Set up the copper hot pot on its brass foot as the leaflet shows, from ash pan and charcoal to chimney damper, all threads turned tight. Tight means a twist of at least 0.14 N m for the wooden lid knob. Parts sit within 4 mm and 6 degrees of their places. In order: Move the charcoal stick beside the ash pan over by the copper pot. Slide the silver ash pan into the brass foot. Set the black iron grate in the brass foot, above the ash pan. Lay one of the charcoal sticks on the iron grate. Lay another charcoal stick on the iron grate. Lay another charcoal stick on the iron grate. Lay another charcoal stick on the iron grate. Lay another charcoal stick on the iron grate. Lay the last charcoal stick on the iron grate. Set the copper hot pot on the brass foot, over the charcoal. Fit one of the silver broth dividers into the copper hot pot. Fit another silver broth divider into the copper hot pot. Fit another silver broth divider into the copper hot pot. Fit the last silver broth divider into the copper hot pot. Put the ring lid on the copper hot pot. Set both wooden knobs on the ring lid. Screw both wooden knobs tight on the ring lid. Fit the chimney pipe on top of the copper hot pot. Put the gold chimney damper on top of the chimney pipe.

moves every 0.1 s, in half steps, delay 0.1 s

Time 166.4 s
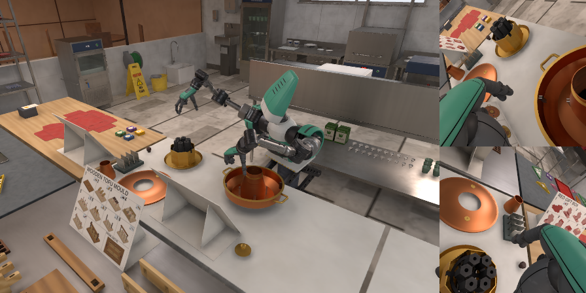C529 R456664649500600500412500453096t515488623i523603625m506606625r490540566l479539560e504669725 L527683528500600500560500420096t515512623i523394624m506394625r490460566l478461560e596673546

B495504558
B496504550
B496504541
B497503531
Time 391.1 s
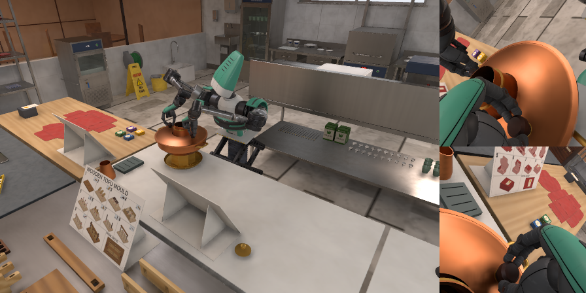C529 R424691666500600500402500517024t515526624i524564625m506566625r490540561l479540555e421638742 L464690632499600500544500410024t517475624i523436625m505437625r490460560l479461554e551665613

Lt497479494r500499498l500499498
Rr500501498l500501498 L501500501500502500500
hold
Lr499499499l500499499
Rr499501499l500501499 L501500501500498500500
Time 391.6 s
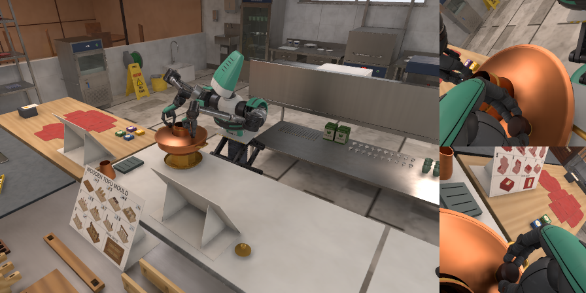C529 R424691666500600500402500517024t515526624i524564625m506566625r491541558l479541552e421638742 L464690632499600500535500406023t518475624i523436625m505437625r490459557l479459551e548665614

R499500499500496500500 L504500504500496500500t495479493r500498499
R497500497500494500500 L507500507500494500500
R497498494500492500500t502518495m500492497r500501499 L509500508500494500500
R497498494500492500500t502521494i498491497m500491497 L509500508500494500500
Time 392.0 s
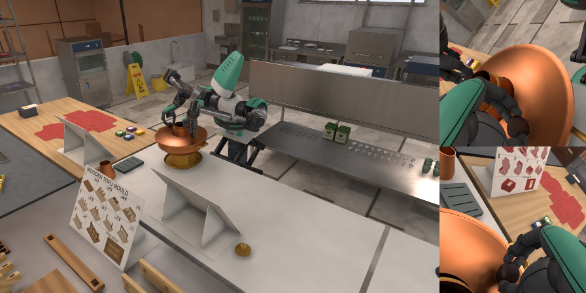C529 R424691666500600500401500515024t515526625i524564625m505566625r490542557l478541551e421638743 L464690633499600500538500407023t516475624i523437625m505437625r490458556l478459551e549666613

R497500494500492500500t502523493i498490497m500490496r500501499 L509500508500494500500i499510497r499499500e516492498
R497500494500494500500t503524493m500489496r500501499 L507500507500496500500
R497498497500496500500 L507498507500496500500
hold
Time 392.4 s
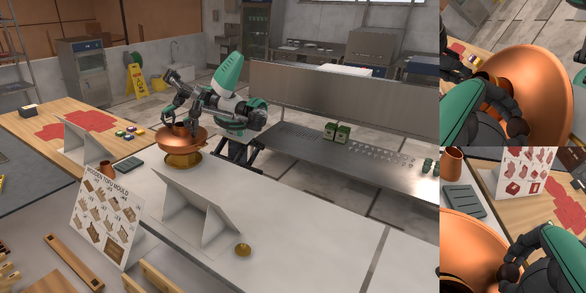C529 R424691665501600500401501510024t515526624i523563625m505566625r490543556l478541551e421639743 L466690634499600500542500409023t515476624i524438625m505437625r490457556l478459551e552665613

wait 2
Rt501512497i499495498m500495498 Lt499489497i499505498m501505498
R500496500t499500500i500499500m500499500 Lt500499500i500501500m500501500
Rt500499500i500501500m500501500 L501496501t500501500i500499500m500499500
R500494500t500499500i500502500m500502500 L503490500t500501500i500498500m500499500
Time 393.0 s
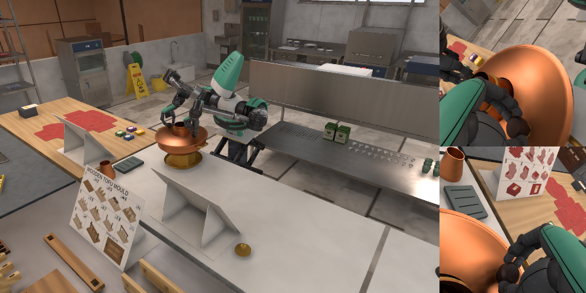C529 R423691665501600500400501510026t514524625i524564625m505566625r490543556l478541551e421639743 L466690635499600500543500410025t515477624i524437625m505435625r490457556l478459551e553665613

R501484499t500499500i500503500m500502500e507490501 L503470500500500500500t500501500i500498500m500498500
R500472500t500498500i500503500m500503500e509486506 L504448499500496500500t500502500i500497500m500498500
R490458504500496500500t501493499i500510500m500508500r500499504l500500502 L514436494500482500500t500507500i500489500m500491499r500502503l500500502
R476456507500492500500t501489499i500514500m501514500l500499503 L525438491500470500500t500505500m501491500r500501503l500501503
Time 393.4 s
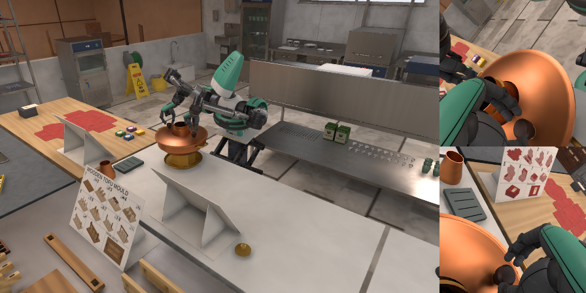C529 R423687665500600500400500509031t514523625i524567625m505569625r490543556l478541551e422637743 L467682634499600500545500411030t515478624i524434625m505433626r490457556l478459551e553662614

R458466509500488500500t500485500i500518500m501517500r500498507l501498506 L531450488500462500500t500502500r500502506l501502506
R441482512500484500500t500483500i500518500m501518500 L532460487500462500500r500501504l500501503
R431496513500480500500t500487500i500514500r500500504l500500503 L530470487500462500500
R428504513499480501500i500508500r500500502l500500502 L530472487500462500500r500500502l500500502e554484505
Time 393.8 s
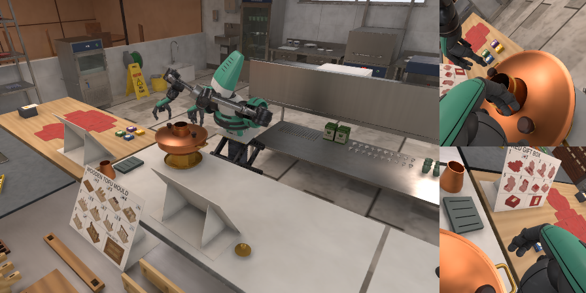C529 R413681667501600500400501499069t515505625i524588626m506589625r490541563l479539557e420639749 L473673632499600500566500425042t515482624i524425625m506425625r490459562l478460556e562658614

R429506515499480501500r500500502l500500502 L530474487500462500500r500500502
R432508515499480501500e488524538 L532474487501462501500
R432510515501480501500r500500502e486530534 L531476488501464501500r500500502l501500502
R434512513500480503500r500499501e482540530 L530476487500464500500
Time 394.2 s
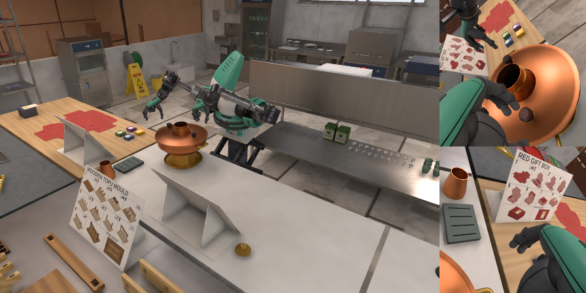C529 R399683669501600500401501485078t515500624i524593626m506593625r490541565l479539559e416645757 L479668629499600500584501446042t515482624i524425625m506424625r490459564l478460558e572656615

R431514513499482501500e480546528 L530476487501462499500
R431514513500482500500e486538528 L530476487500462500500r500501501
R432512515500480500500e492528526 L531474488500462500500
R434510513499480501500e495522523 L532474487500462500500
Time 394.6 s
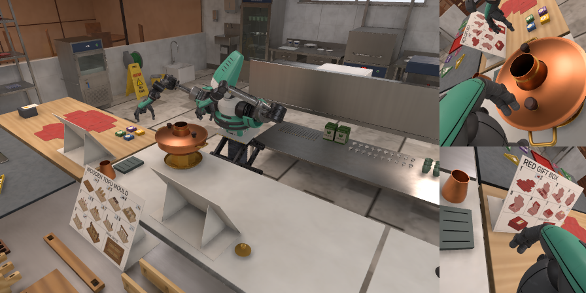C529 R385686672501600500404501471078t515500624i524593626m506593625r490540566l479539559e413653763 L485663626499600500596501471042t515482624i524425625m506424625r490459566l479461559e581655617

R432514515499480501500 L532476487500462500500
R431514513500480500500 L531476488500464500500
R431514513500480500500 L530474487500464500500
R432514512499482501500 L531476488500462500500
